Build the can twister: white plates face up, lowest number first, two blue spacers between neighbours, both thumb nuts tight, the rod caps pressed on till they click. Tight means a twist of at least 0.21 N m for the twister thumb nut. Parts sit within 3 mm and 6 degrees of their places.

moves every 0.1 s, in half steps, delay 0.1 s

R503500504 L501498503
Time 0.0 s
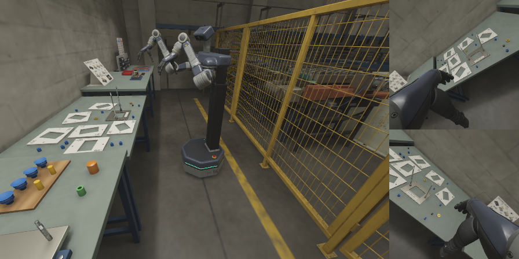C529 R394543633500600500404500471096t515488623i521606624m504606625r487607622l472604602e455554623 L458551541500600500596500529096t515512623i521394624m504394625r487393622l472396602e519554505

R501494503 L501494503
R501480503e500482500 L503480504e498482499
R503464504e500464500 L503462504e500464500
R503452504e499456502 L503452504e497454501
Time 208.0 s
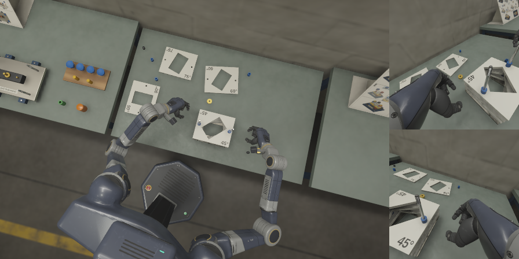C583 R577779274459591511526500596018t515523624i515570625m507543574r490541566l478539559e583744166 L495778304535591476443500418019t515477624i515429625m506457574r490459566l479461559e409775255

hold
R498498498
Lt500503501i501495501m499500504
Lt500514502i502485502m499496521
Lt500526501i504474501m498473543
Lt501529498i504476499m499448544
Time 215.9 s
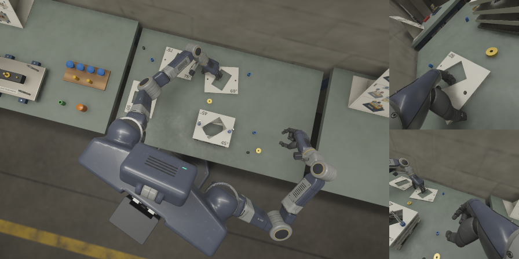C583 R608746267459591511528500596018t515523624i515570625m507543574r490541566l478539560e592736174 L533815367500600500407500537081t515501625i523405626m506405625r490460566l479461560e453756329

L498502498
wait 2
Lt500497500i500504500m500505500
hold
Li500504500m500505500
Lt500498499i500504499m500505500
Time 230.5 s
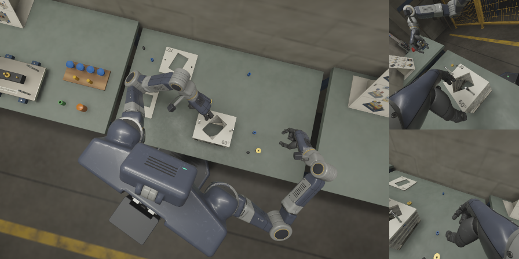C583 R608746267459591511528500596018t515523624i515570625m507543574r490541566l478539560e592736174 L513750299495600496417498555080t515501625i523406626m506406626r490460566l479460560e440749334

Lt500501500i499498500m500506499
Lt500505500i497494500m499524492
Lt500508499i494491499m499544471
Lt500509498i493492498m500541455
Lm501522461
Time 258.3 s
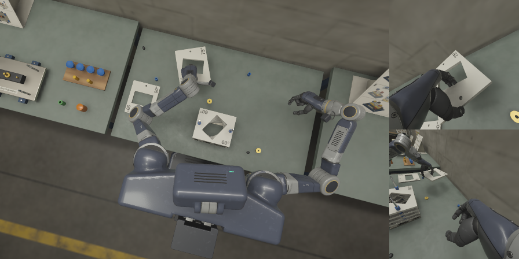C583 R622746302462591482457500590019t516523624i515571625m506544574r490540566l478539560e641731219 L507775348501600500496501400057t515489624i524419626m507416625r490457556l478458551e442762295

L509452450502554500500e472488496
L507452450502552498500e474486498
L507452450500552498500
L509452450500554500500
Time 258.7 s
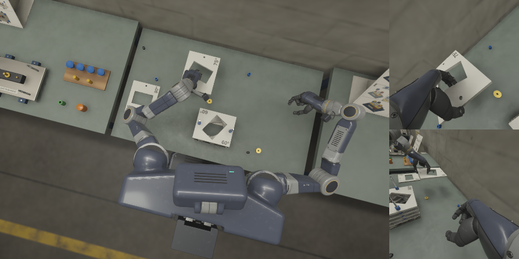C583 R622746302462591482457500590019t516523624i515571625m506544574r490540566l478539560e641731219 L509765337501600501456501410057t515489624i524419626m507416625r490457556l478458551e435759294

L509454450500554500500
L507454450500554498500
L507456452500552498500
L507462452500552498500e494482510
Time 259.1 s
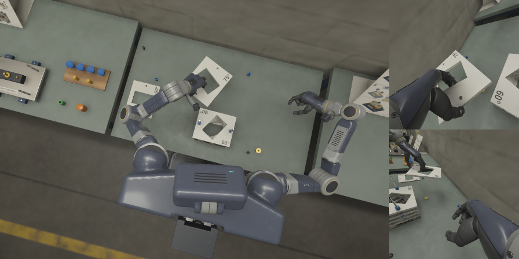C583 R622746302462591482457500590019t516523624i515571625m506544574r490540566l478539560e641731220 L511755326501600500423501436057t515489624i524419626m507416625r490457556l478458551e433755296

L507468454500554498500e496482510
L507472456500552498500e502486512
L509474454500550498500e508490514
L511478444500550498500e512492514
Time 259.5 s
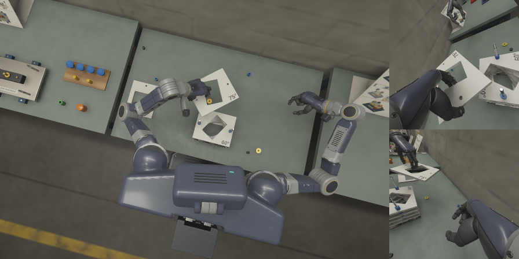C583 R622746302462591482457500590019t516523624i515571625m506544574r490540566l478539560e641731219 L513749316501600500404501471057t515489624i524419626m507416625r490457556l478458551e432751299

L511484436500548498500e514496512
L511496432498550498500e518504508
L511506432498552498500e520512504
L511514436500554498500e516506504
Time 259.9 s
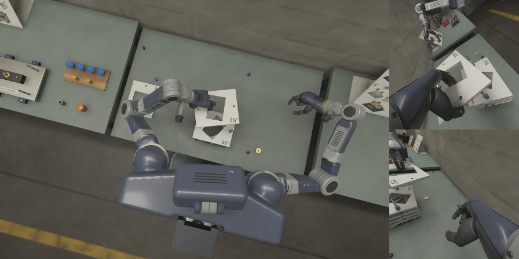C583 R622746302462591482457500590019t516523624i515571625m506544574r490540566l478539560e641731220 L516747302501600500400501509057t515489624i524419626m507416625r490457556l478458551e435750301

L509520444500550498500e502496502
L505526462498530498500e494504494
L502528482498510498500
L498520494
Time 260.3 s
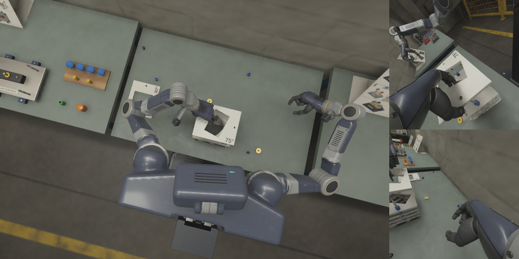C583 R622746302462591482457500590019t516523624i515571625m506544574r490540566l478539560e641731220 L518752292501600499408502538057t515489624i524419626m507416625r490457556l478458551e437751301

L498508498
L498502498
L498502498
hold
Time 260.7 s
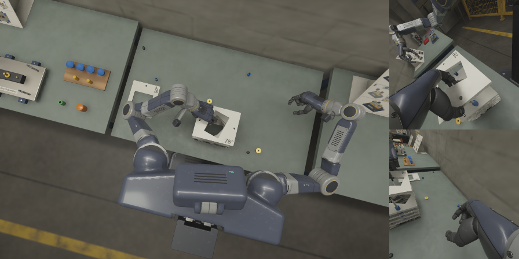C583 R622746302462591482457500590019t516523624i515571625m506544574r490540566l478539560e641731220 L518755292502600499408502538057t515489624i524419626m507416625r490457556l478458551e436753299

L498500498
hold
hold
hold
L498502496
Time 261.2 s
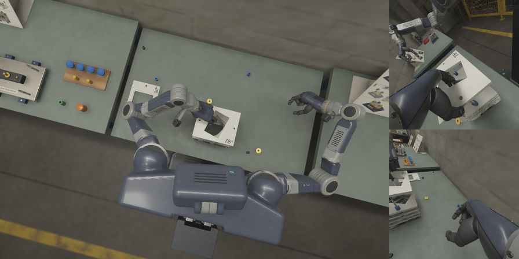C583 R622746302462591482457500590019t516523624i515571625m506544574r490540566l478539560e641731220 L518755292502600499408502538057t515489624i524419626m507416625r490457556l478458551e436754299

L500508496502500498500
L500510496
L498508496
L496508498
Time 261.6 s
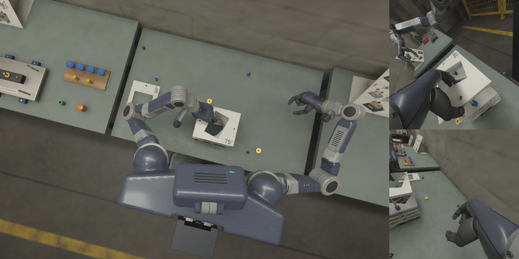C583 R622746302462591482457500590019t516523624i515571625m506544574r490540566l478539560e641731220 L518757291502600500408502538057t515489624i524419626m507416625r490457556l478458551e436755298

L496508500t504467493m499517496
L498506498
hold
hold
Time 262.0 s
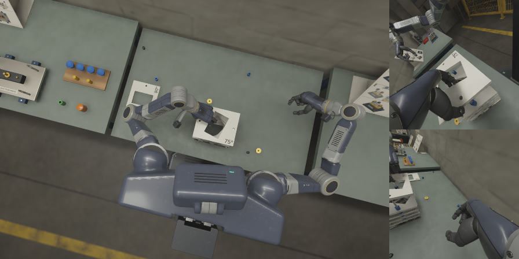C583 R622746302462591482457500590019t516523624i515571625m506544574r490540566l478539560e641731220 L518759292502600500408502538057t516489624i524419626m506417625r490457556l478458551e436757296

hold
L498504500500502498500
L498514500
L498518498
L498516498500500498500
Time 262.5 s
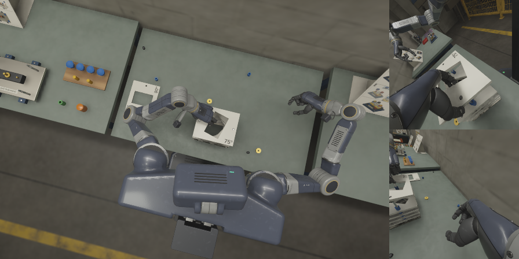C583 R622746302462591482457500590019t516523624i515571625m506544574r490540566l478539560e641731220 L518761292502600500408502539057t516489624i524419626m506417625r490457556l478458551e436758295

L498510498
L498508498
L500504498
L502500498
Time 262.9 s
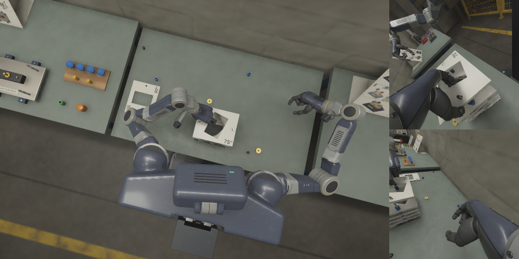C583 R622746302462591482457500590019t516523624i515571625m506544574r490540566l478539560e641731220 L518764292502600500408502539057t516489624i524419626m506417625r490457556l478458551e435760293

L500498500
L496498502t501466493
L494498502
L492498498
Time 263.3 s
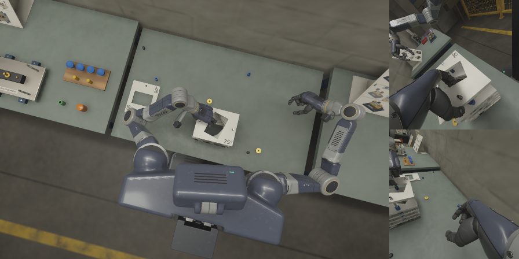C583 R622746302462591482457500590019t516523624i515571625m506544574r490540566l478539560e641731220 L519765292502600500408502539057t516489624i524419625m506417625r490457556l478458551e435761293

L494498496
L498498494
L498498496
L498500500
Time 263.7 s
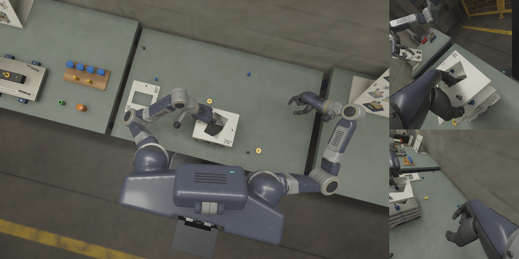C583 R622746302462591482457500590019t516523624i515571625m506544574r490540566l478539560e641731220 L518765291502600500408502539057t515489624i524419625m506417625r490457556l478458551e435761292

L500502500
L498502498
L498500498
hold
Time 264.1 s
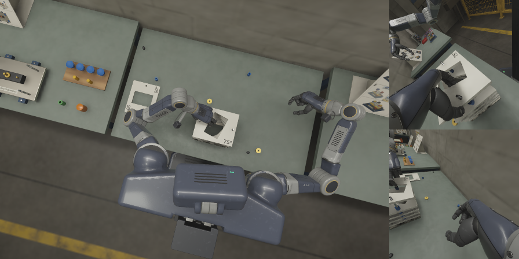C583 R622746302462591482457500590019t516523624i515571625m506544574r490540566l478539560e641731220 L518765292502600500408502539057t515489624i524419625m506417625r490457556l478458551e435761292

hold
L498510498
L498524498
L498532496e494516476
L498534498
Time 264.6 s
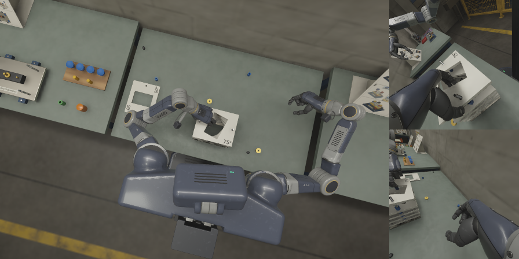C583 R622746302462591482457500590019t516523624i515571625m506544574r490540566l478539560e641731220 L518768292502600500408502539057t515489624i524419625m506417625r490457556l478458551e435763289

L498530498
L498520498
L498510498
hold
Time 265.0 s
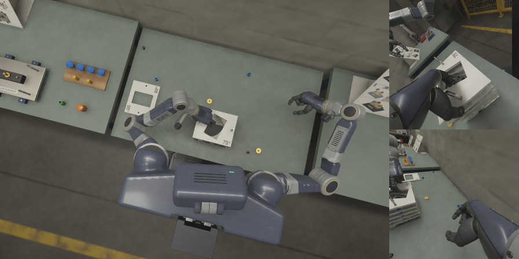C583 R622746302462591482457500590019t516523624i515571625m506544574r490540566l478539560e641731220 L518775292502600500408502539057t515489624i524419625m506417625r490457556l478458551e434767285

hold
hold
L498500498500500500500t502475496i499513498m500513497
Lt500491500i500504500m500504500
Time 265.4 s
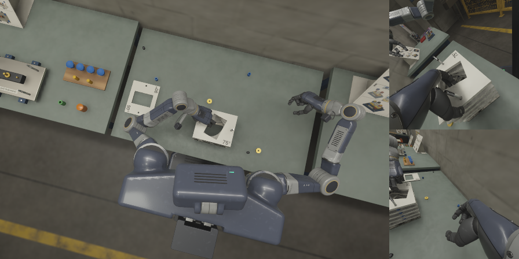C583 R622746302462591482457500590019t516523624i515571625m506544574r490540566l478539560e641731220 L518776292502600500408502539057t515489624i524419625m506417625r490457556l478458551e434767284

Lt500501500i500499500m500499500
Lt500502500i500498500m500498500
Lt500502500i500497500m500497500
Lt500503500i500496500m500496500
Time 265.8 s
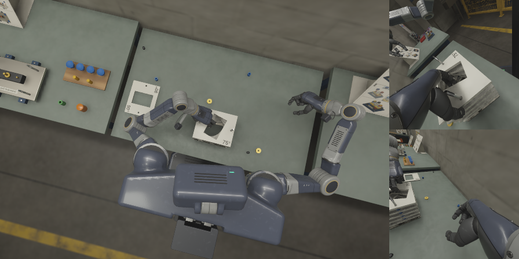C583 R622746302462591482457500590019t516523624i515571625m506544574r490540566l478539560e641731220 L518776292502600500408502539062t515492624i524417625m506414626r490457556l478458551e434767284

Lt500509500i500491500m500491500r500502504l501502502
Lt500507500m500494500l500501503
Lt500504500m500497500r500502507l501502505
Lr500500504l500500504
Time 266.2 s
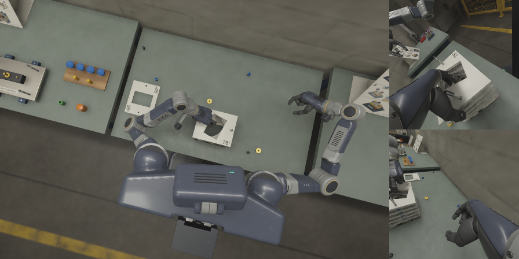C583 R622746302462591482457500590019t516523624i515571625m506544574r490540566l478539560e641731220 L518776292502600500408502539077t515500625i524408626m506407626r490459559l478460554e434767284

L498496498t500499500r500500502l500500502
L498484498r500500502l500500502
L498470498
L498456498r500500502
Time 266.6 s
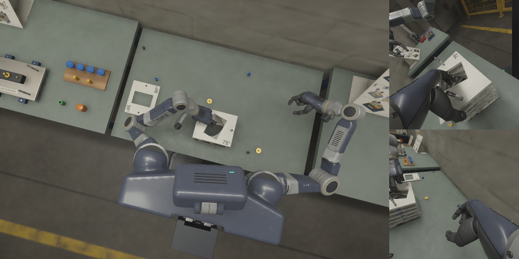C583 R622746302462591482457500590019t516523624i515571625m506544574r490540566l478539560e641731220 L518773291502600500408502539077t515499624i524408625m506407626r490459563l478460557e434766285

L498446498r500500502l500500501
L498434498
L496426500r500501501l501500501
L482434506e497452538
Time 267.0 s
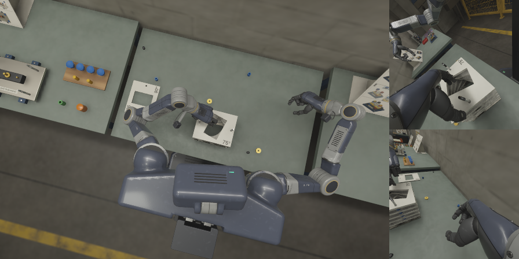C583 R622746302462591482457500590019t516523624i515571625m506544574r490540566l478539560e641731220 L518760291502600500408502539077t515499624i524408625m506407626r490459566l478460559e436760294

L470450510l501501501
L466468510
L470480510e476480498
L482490506e480482498
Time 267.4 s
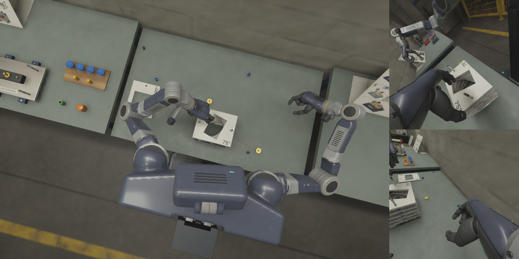C583 R622746302462591482457500590019t516523624i515571625m506544574r490540566l478539560e641731220 L514751293503600500408502539077t515499624i524408625m506407626r490460566l479461560e434752299

hold
hold
hold
L498500498
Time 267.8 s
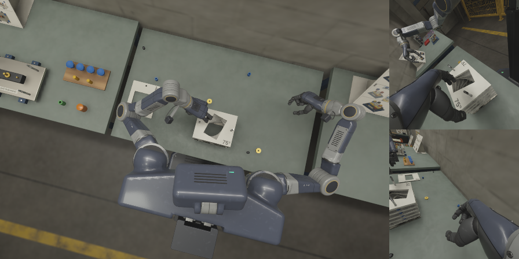C583 R622746302462591482457500590019t516523624i515571625m506544574r490540566l478539560e641731220 L512750294502600500408502539077t515499624i524408625m506407626r490460566l479461560e431750299

hold
Lt500501500i498498500m500506499
Lt500505500i496493500m499524491
Lt500510499i493490499m499544470
Lt500511498i493490498m500539456
Lm501521465
